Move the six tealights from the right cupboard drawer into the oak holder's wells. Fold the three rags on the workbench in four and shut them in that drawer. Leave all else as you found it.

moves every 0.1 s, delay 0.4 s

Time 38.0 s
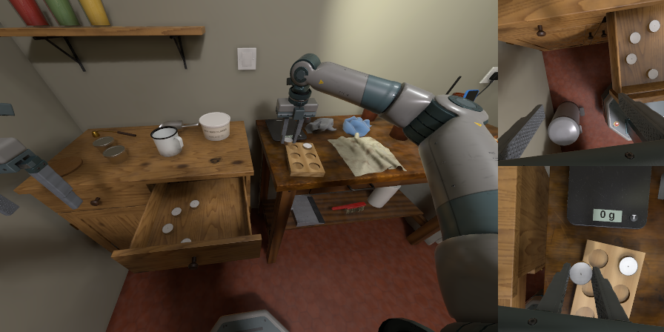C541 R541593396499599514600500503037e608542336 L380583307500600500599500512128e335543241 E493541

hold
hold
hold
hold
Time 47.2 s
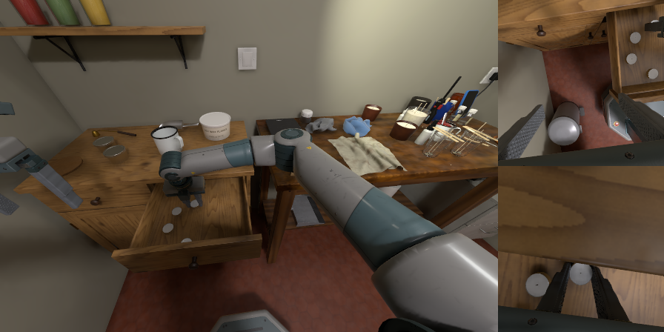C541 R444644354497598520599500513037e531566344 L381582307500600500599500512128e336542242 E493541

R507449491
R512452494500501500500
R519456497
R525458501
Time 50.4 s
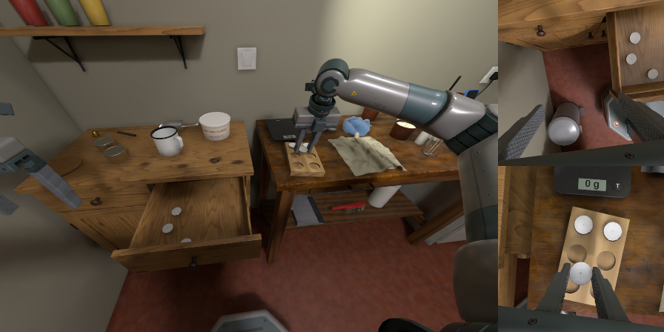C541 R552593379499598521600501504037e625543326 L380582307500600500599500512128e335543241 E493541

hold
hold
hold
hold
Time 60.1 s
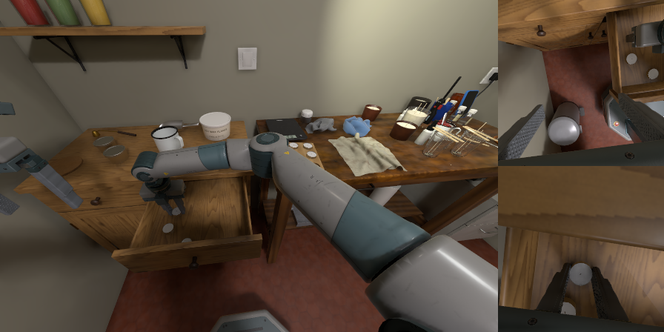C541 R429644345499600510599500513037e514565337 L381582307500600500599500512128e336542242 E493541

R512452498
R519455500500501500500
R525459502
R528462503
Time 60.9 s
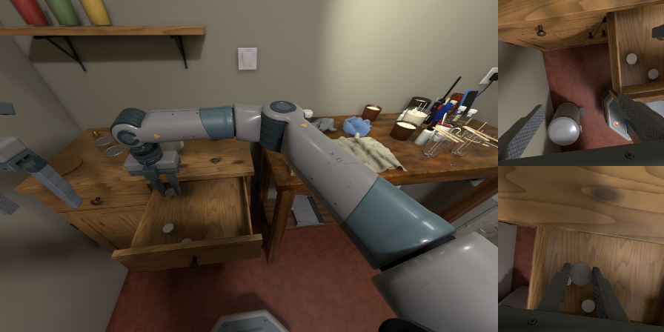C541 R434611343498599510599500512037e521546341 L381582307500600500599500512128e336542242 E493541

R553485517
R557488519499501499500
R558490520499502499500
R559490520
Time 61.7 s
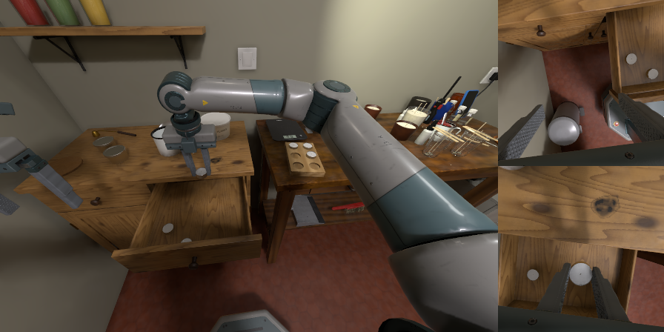C541 R463596352499599510600501509037e549537347 L381582307500600500599500512128e335542241 E493541

R559495520
R559497520
R559499520500501499500
R559500521
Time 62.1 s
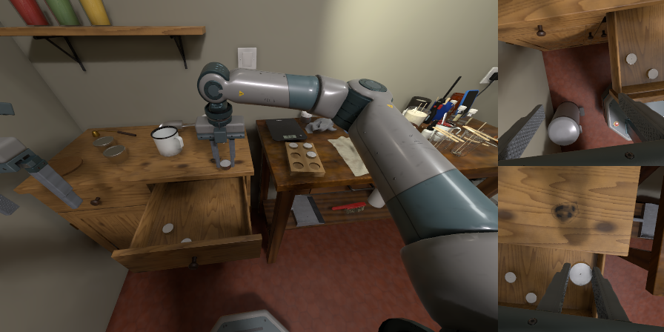C541 R483593359498599510600501508037e568537347 L381582307500600500599500512128e335543241 E493541

R559500520500502499500
R558501520
R558501520
R558501520500501500500
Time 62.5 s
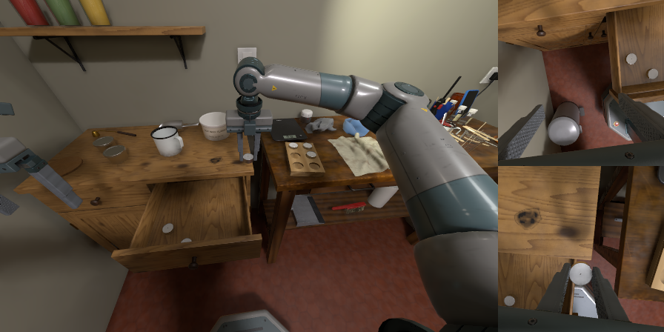C541 R502592366499599510600501506037e585538344 L381582307500600500599500512128e335543241 E493541

R557501520
R553502519500502500500
R545504517
R536506515
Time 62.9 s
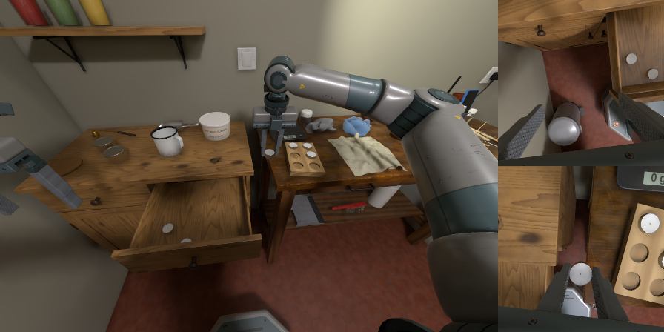C541 R521592374499600510600500505037e601540339 L380582307500600500599500512128e335543241 E493541

R529508514
R523509512
R515506508
hold
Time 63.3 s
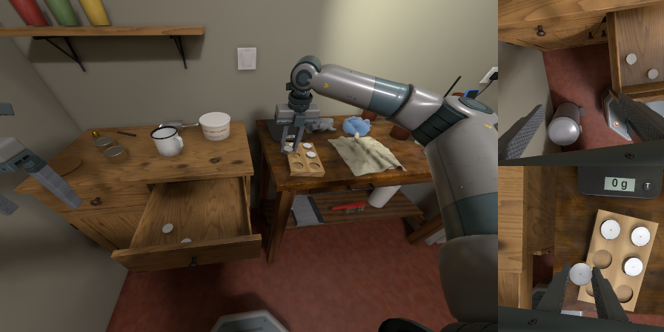C541 R539593380499600509600501503037e613543334 L380582307500600500599500512128e335543241 E493541

R503500500
R501499499501500500500
hold
hold
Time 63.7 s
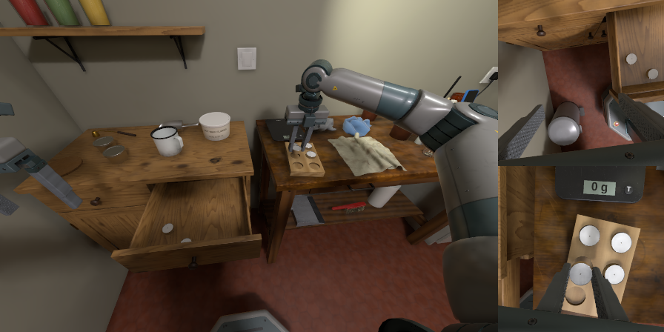C541 R547596385499600509600500503037e617545331 L380582307500600500599500513128e335543241 E493541

R500503499
R500507500
R500510500
R500510500
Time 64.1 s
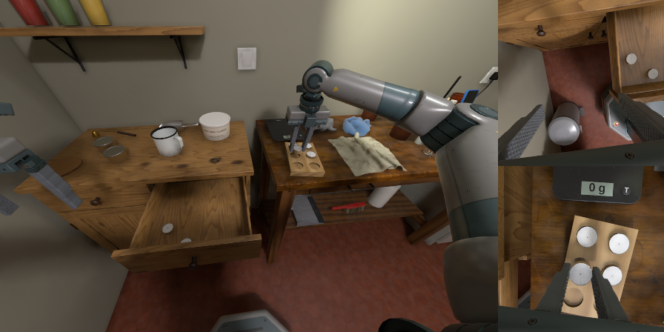C541 R548596385499600510600500503037e617545331 L380582307500600500599500512128e335543241 E493541

R500510499
R500509499
R501508499
R501506499
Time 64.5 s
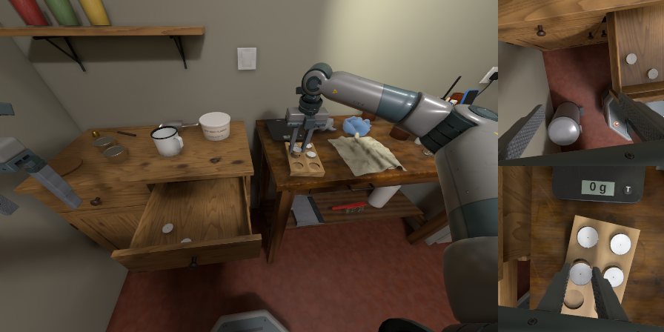C541 R547598385499599510600500503037e617546331 L380582307500600500599500512128e335543241 E493541

R501504499
hold
hold
R501500499500500500511
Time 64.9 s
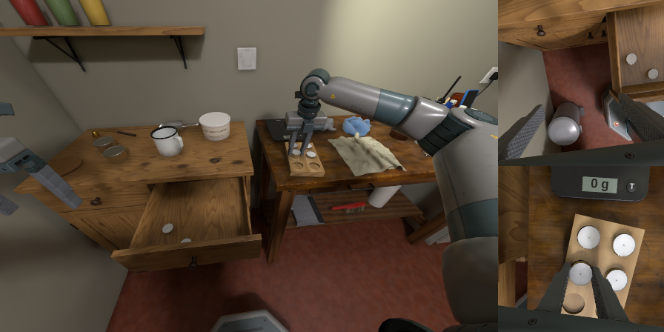C541 R547602385499599510600500503037e617548331 L380582307500600500599500512128e335543241 E493541

hold
hold
hold
hold
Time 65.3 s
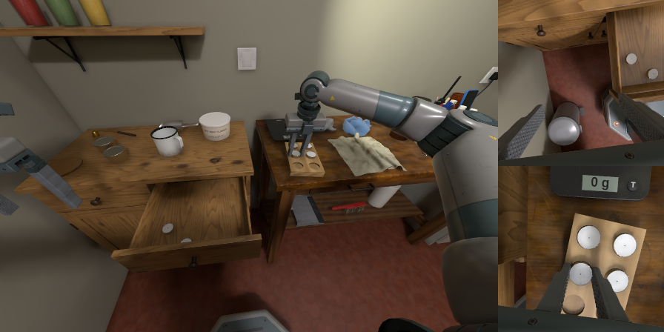C541 R547603386499599510600500503037e618548331 L380582307500600500599500512128e335543241 E493541

hold
R498486496
R494474492500500500504e495484502
R484470482500499500500
R474477472499498499503
R465487463498498499500
R460493459498498500503
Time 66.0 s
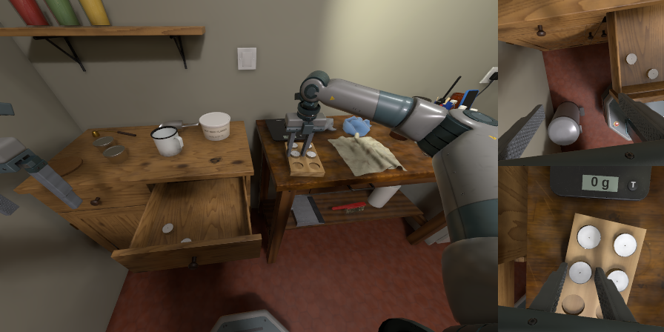C541 R547602385500600510600500503048e617548331 L380582307500600500599500512128e335543241 E493541

R457496457497498500500
R455498458497498500500
R451500462497498500500
R447501467
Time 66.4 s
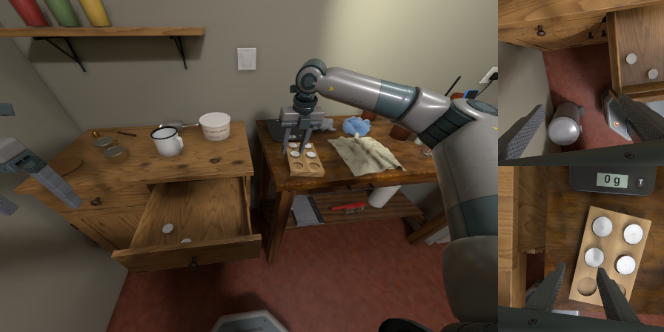C541 R540594378500600509600499504055e614543333 L380583307500600500599500512128e335543241 E493541

R444503472e454495518
R442504474499499501500
R441504476499498501500
R441504476
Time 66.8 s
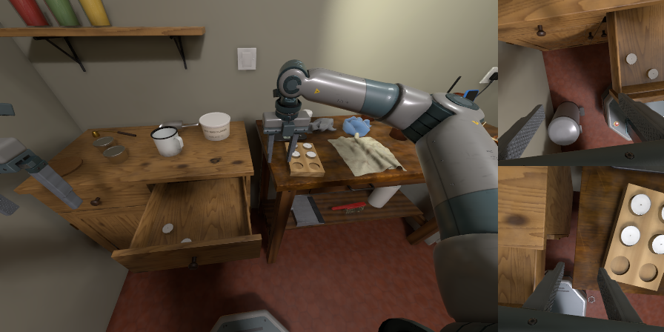C541 R524593364500600507600499507058e605541338 L380583307500600500599500512128e335543241 E493541

R441504476498499500500
R441504476498499500500
R441504476
R441504477499499501500
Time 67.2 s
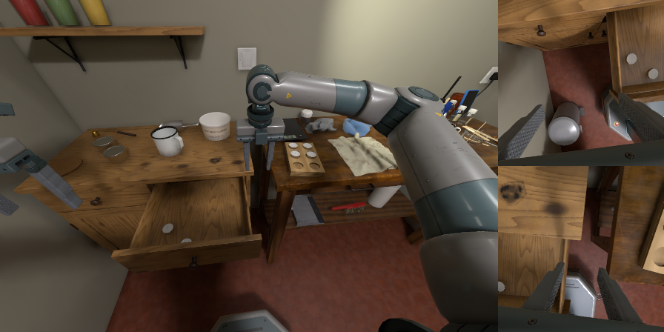C541 R505595355500600505600499508058e589540344 L380583307500600500599500513128e335543241 E493541

R441504477499499501500
R441504477499498501500
R441504476
R441504476
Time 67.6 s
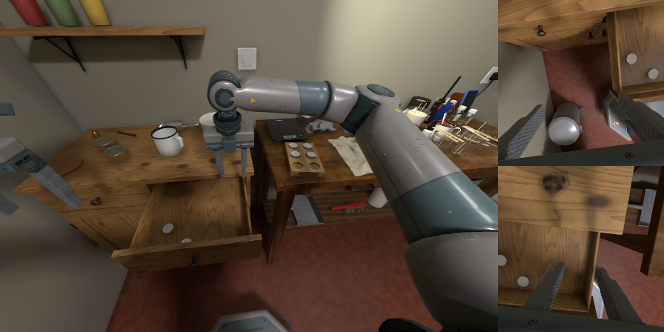C541 R485596347501600503600499509058e569540347 L381583307500600500599500512128e335543241 E493541

R441504476499499500500
R441504477
R443507478499499501500
R447512479
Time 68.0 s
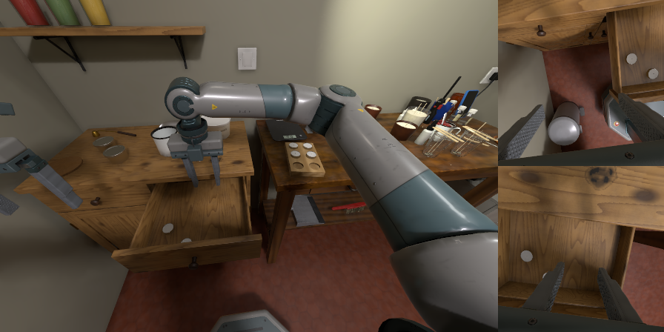C541 R464598340501600502599499511058e548540347 L381582307500600500599500512128e335543241 E493541

R456524483500499501500
R465536487
R474547492
R480552495
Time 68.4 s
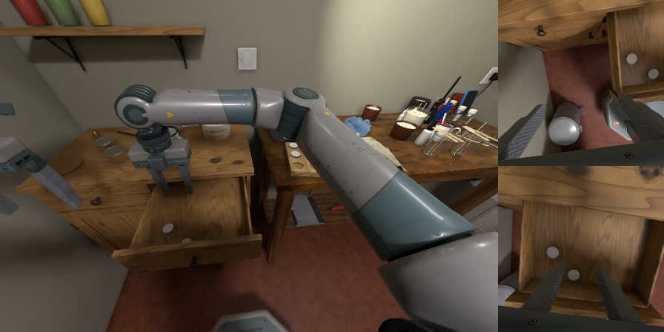C541 R444600332501600501599499512058e528541343 L381583307500600500599500512128e336543242 E493541

R487553497
R492552498
R497550499
R500547499
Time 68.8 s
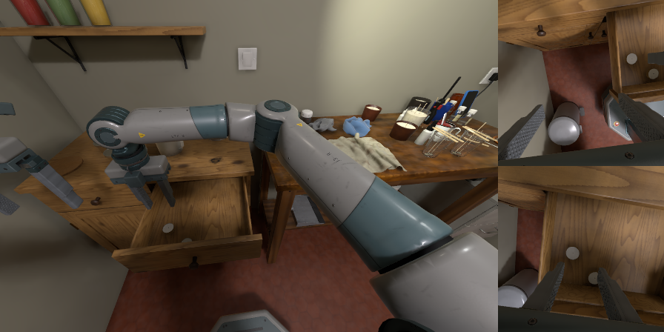C541 R431611328501600500599499513058e515547338 L381582308500600500599500512128e336542242 E493541

R501532499
R501516499
hold
hold
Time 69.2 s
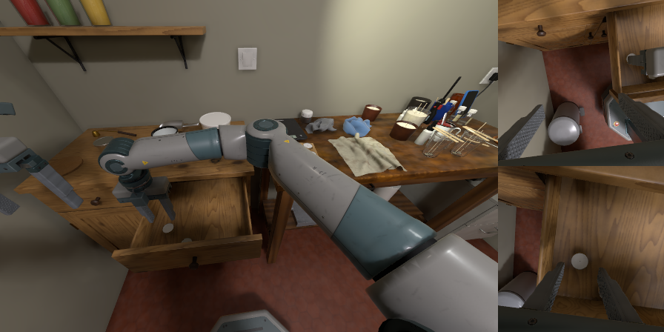C541 R427629327501600500599499513058e511557337 L381582308500600500599500512128e336542242 E493541

R501499499
hold
R501503499
R501510499
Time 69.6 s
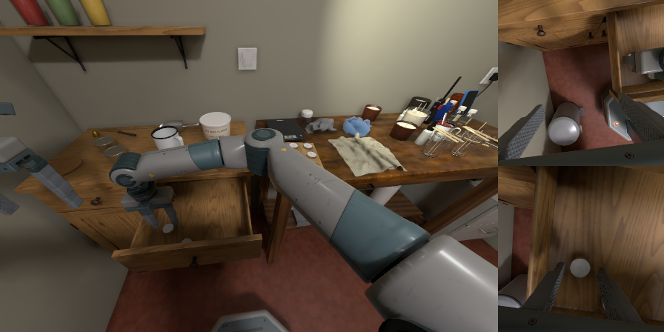C541 R427637327501600500599499513058e511562336 L381582307500600500599500512128e336542242 E493541

R500516499499500501497
R500520499
R500517499
hold
hold
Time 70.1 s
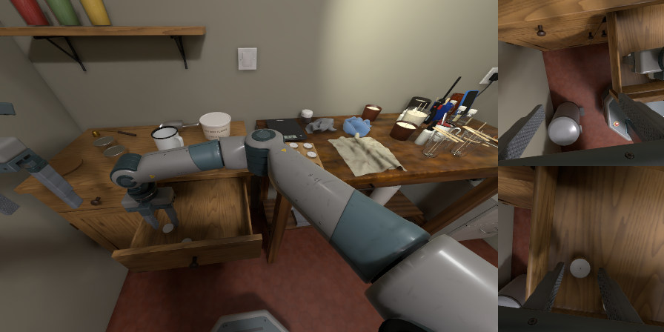C541 R427638327501600501599499513058e511563336 L381582307500600500599500512128e336542242 E493541

hold
R501499499500500500497
hold
R501499500500500500497
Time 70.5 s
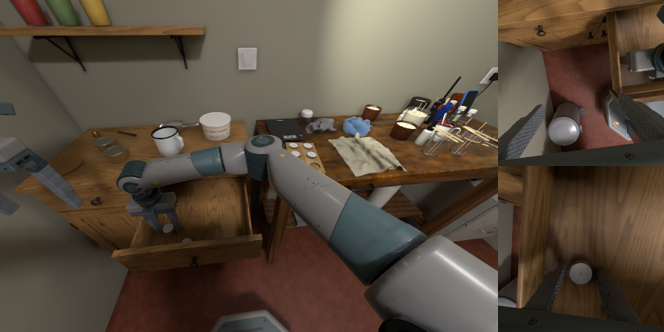C541 R427644327500600499599500513055e511567336 L381582307500600500599500512128e336542242 E493541

hold
R501499499500500500497
R501499499
R501499499500500500497
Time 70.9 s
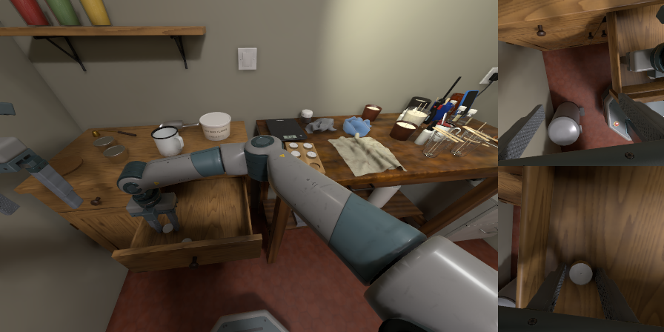C541 R427645327500600499599500513052e511567336 L381582307500600500599500512128e336542242 E493541

hold
R501499499500500500497
hold
R501499499501500500497
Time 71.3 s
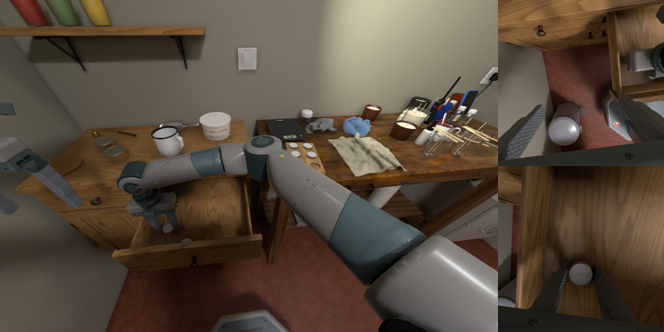C541 R427645327500600499599500513046e511567336 L381582307500600500599500512128e336542242 E493541

hold
R501499499500500501497
hold
hold
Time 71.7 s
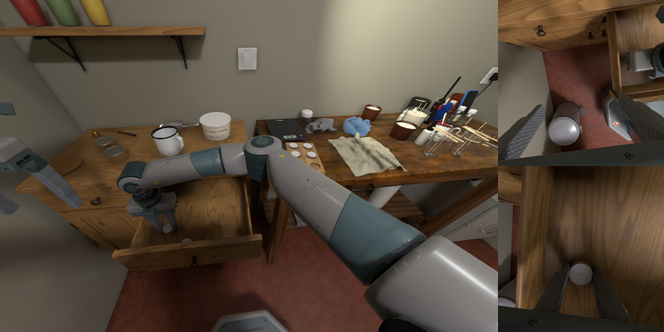C541 R427645327500600499599500513040e511567336 L381582307500600500599500512128e336542242 E493541

hold
R501481500
R501463500
R501448500
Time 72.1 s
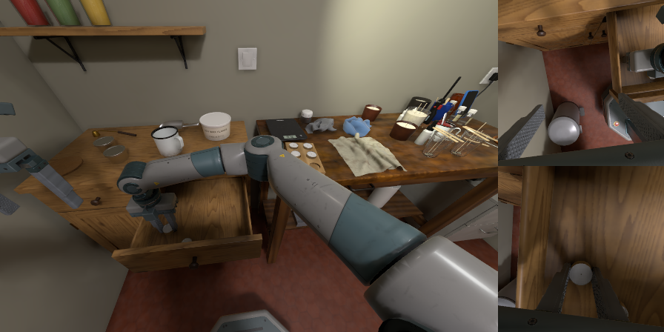C541 R427645327500600500599500513037e511567336 L381582308500600500599500512128e336542242 E493541

R502446499
R503446499
R505448500
R512451501500501499500
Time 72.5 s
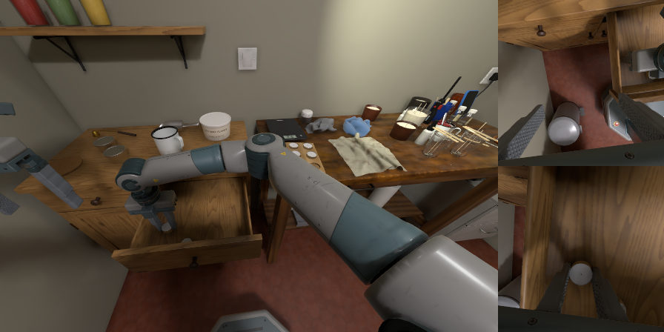C541 R427640327499600499599501513037e512564336 L381583307500600500599500512128e336542242 E493541

R518455502
R525459503
R529462504500501500500
R532465505
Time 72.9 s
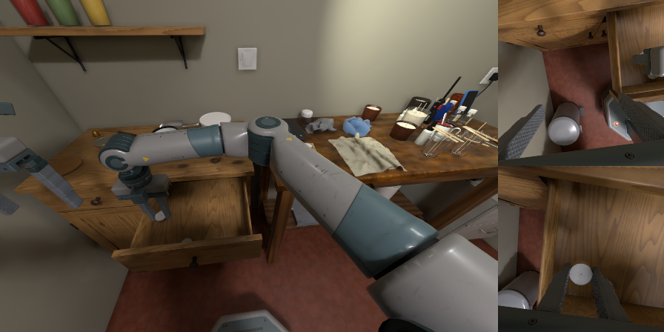C541 R427622327499600500599501513037e512553337 L381582307500600500599500512128e336542242 E493541

R535468506500501500500
R540474508500501499500
R547480510500502499500
R553486513
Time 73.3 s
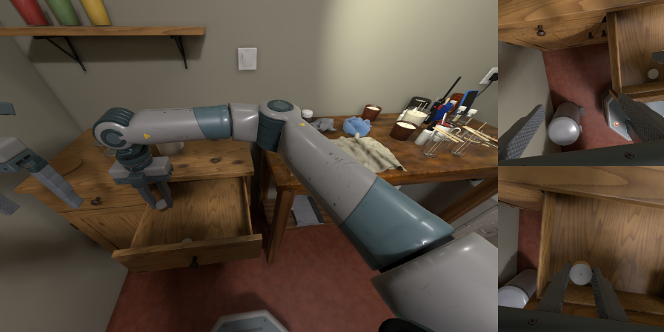C541 R434608328500600500599500511037e519545340 L381582308500600500599500512128e336542242 E493541

R557489515
R558492515500501500500
R558492515
R558492515
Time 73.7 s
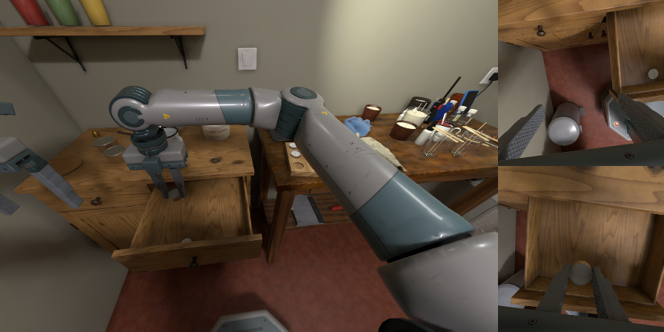C541 R447599331500600500599500510037e531540344 L381582307500600500599500512128e336543242 E493541

R558492515500501499500
R558492515
R559492515500501499500
R559492515
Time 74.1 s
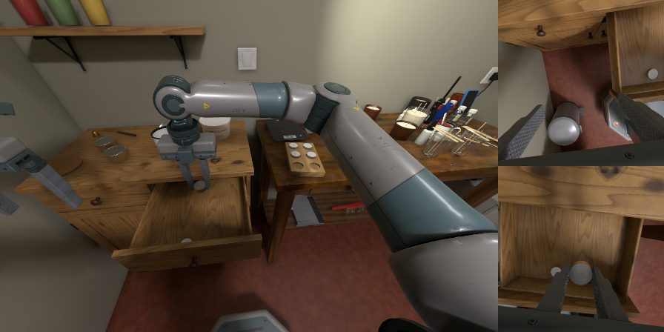C541 R465596336499600500600501509037e549539347 L381582307500600500599500512128e335543241 E493541

R559493515500501500500
R558495515
R558497516500502499500e554501487
R558499516
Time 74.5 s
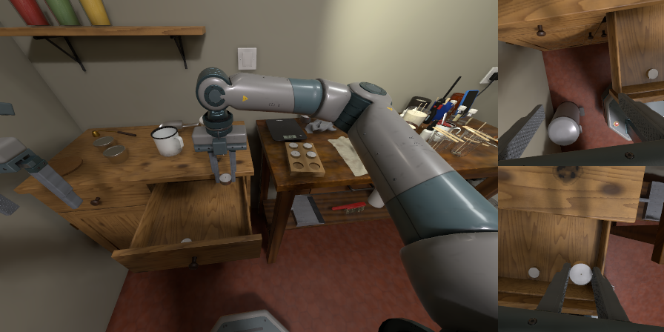C541 R484593342500600501600500508037e569539347 L381582307500600500599500512128e335543241 E493541

R558499515
R558500515499501500500
R558500515
R559501515500501500500
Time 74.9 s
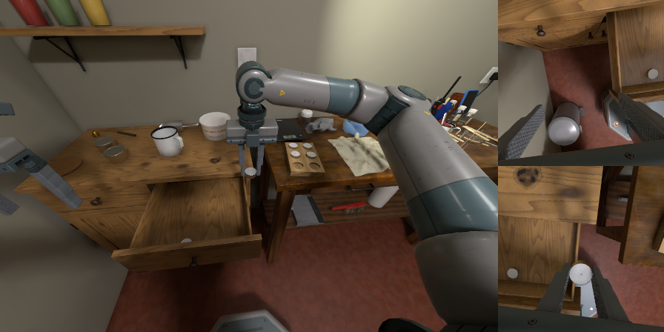C541 R504592347499600501600501507037e588540344 L381582307500600500599500512128e335543241 E493541

R559501515
R558501515500501499500
R558500516500502499500e539504475
R556501516e536503475
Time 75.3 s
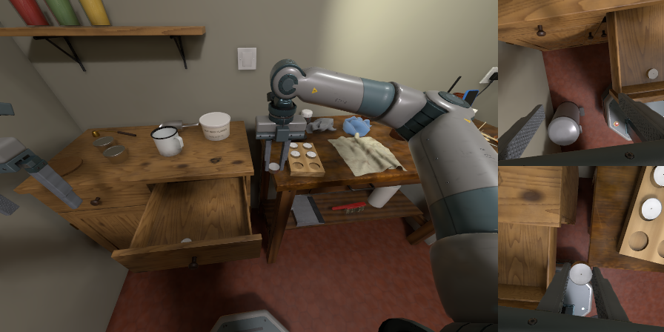C541 R523592353499600500600501505037e605541338 L380582307500600500599500512128e335543241 E493541

R553502515e532502476
R544504513
R536506513
R528508512
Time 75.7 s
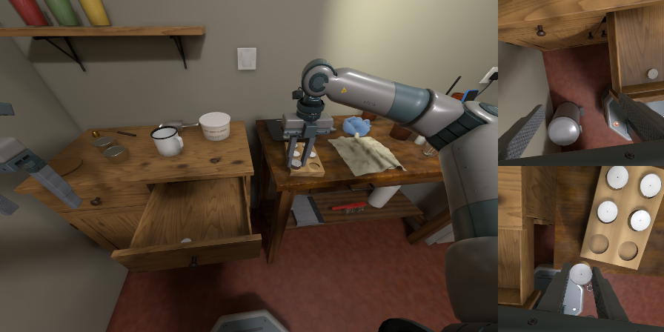C541 R542592359500600500600500504037e620544329 L380582307500600500599500513128e335543241 E493541

R523508512
R515506508
hold
hold
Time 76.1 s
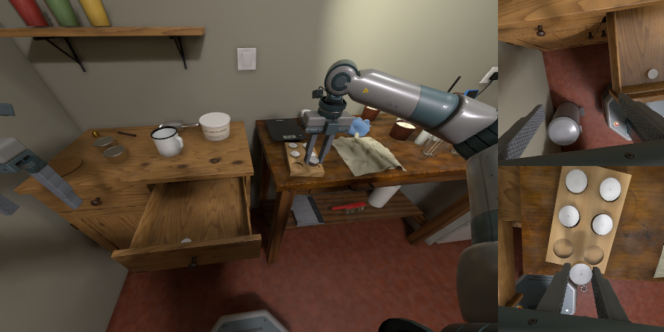C541 R558594364500600500600500503037e630545322 L380583307500600500599500512128e335543241 E493541

hold
hold
hold
hold
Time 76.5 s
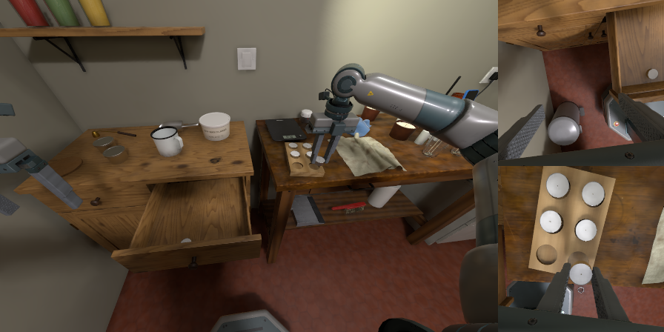C541 R564596367500600500600500503037e632547320 L380583307500600500599500512128e335543241 E493541

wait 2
R498504500
R496508502
R495511504
R495511504500500501500
R497510503
R498509501
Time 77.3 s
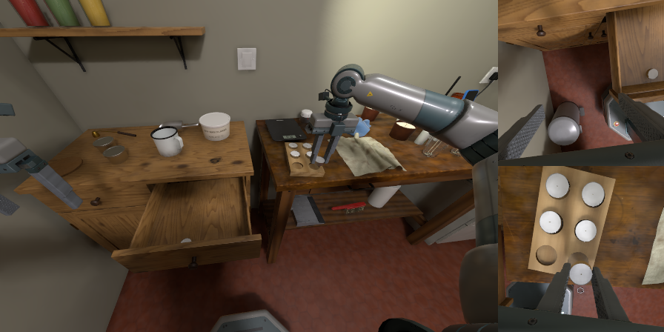C541 R563597367500600500600500503037e632547320 L380583307500600500599500512128e335543241 E493541

R500508500
R500507499
hold
hold
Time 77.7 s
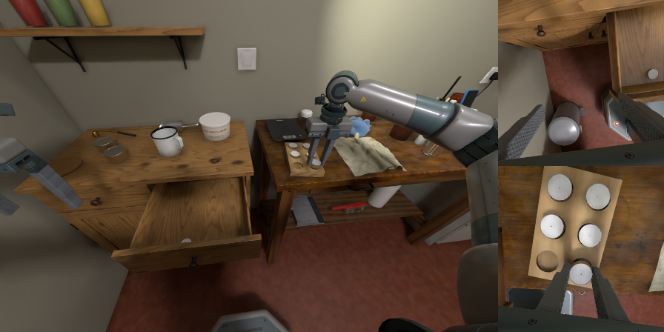C541 R562601369500600500600500503037e631549321 L380583307500600500599500512128e335543241 E493541

hold
R501499499500500500511
hold
hold
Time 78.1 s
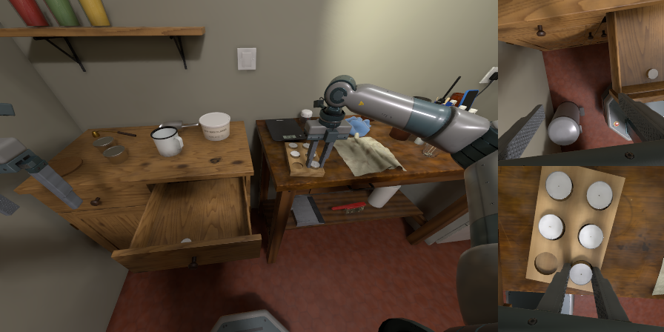C541 R562603369500600500600500503037e631550321 L380583307500600500599500512128e335543241 E493541

hold
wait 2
R497486498
R492474497500500500503
R480470493
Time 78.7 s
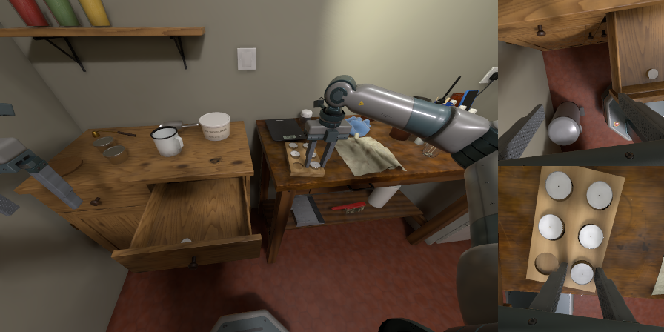C541 R562603369500600500600500503048e631550321 L380583307500600500599500512128e335543241 E493541

R468478489500499500500
R457487485
R452493484500499500505e470493522
R449496482500499500500e466491523
R448497482500498500500
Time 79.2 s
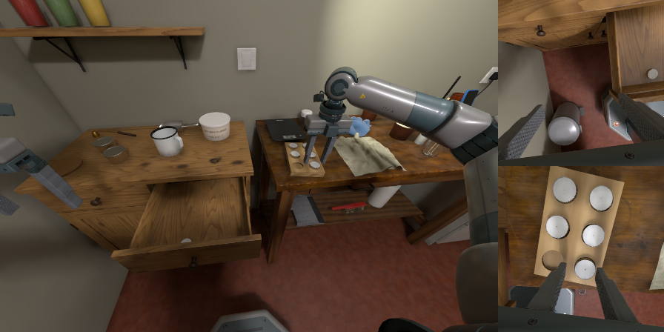C541 R559597368500600500600500503051e629547323 L380583307500600500599500512128e335543241 E493541

R447497481
R447498479500498501500
R447500476
R448502473500498501503
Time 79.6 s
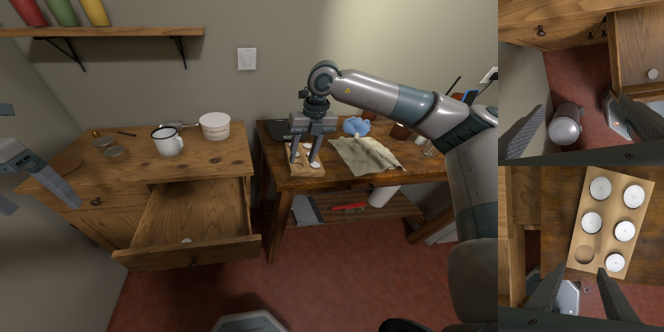C541 R544594363500600500600500504056e620545329 L380583307500600500599500512128e335543241 E493541

R448503470
R448504469
R448504468500499500500e451495516
R448505468
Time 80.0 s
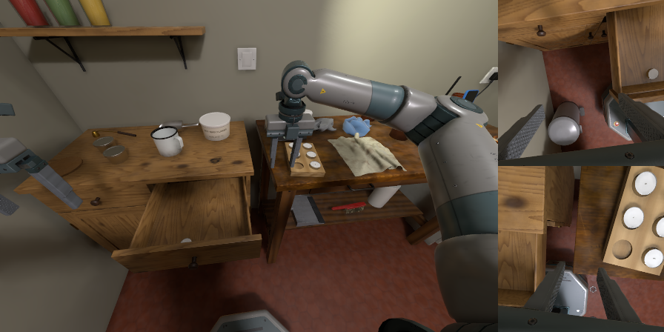C541 R526593357500600500600500506056e607543337 L380583307500600500599500512128e335543241 E493541

R447504468
R447504468500499501500
R448504468500498501500
R448504468
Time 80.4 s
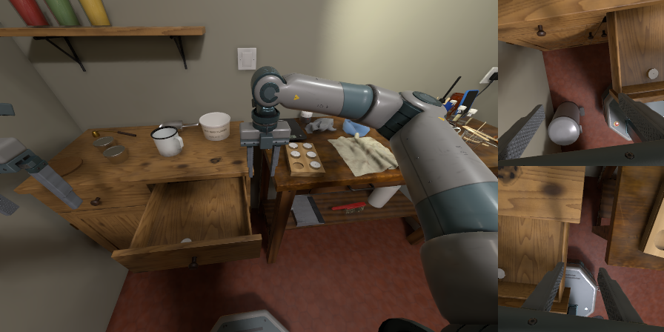C541 R508595347500600500600500508059e592542343 L380583307500600500599500512128e335543241 E493541

R448504467
R448504467500499501500
R448505467
R448505468500498501500
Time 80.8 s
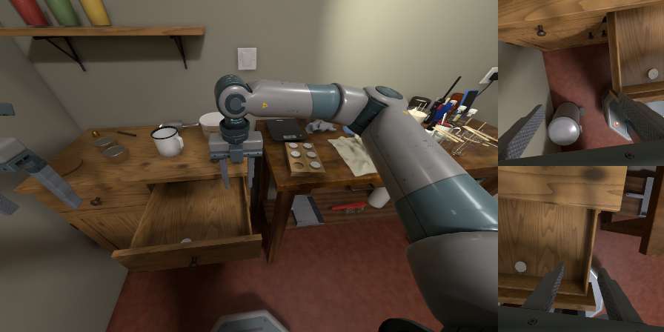C541 R490596336500600500600500509059e573540347 L381583307500600500599500512128e335543241 E493541

R449508470
R452513473e446503491
R459524478
R467536484
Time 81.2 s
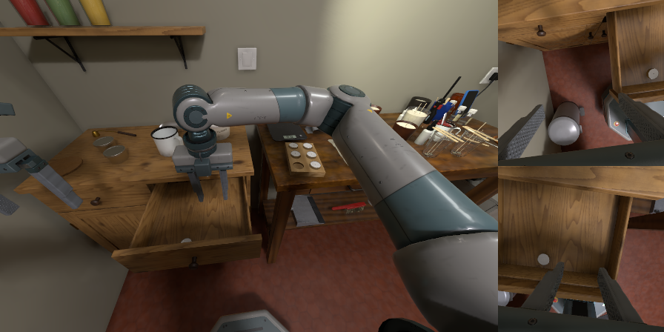C541 R472598326500600500599500510059e553540348 L381583307500600500599500512128e335543241 E493541

R475547490
R481552494
R487553497
R492552498
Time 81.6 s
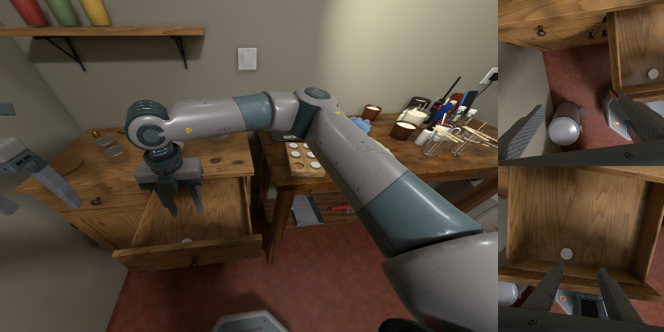C541 R456603316500600500599500512059e535541345 L381583308500600500599500512128e336543242 E493541

R497550499
R499547499
R501532499
R501516499
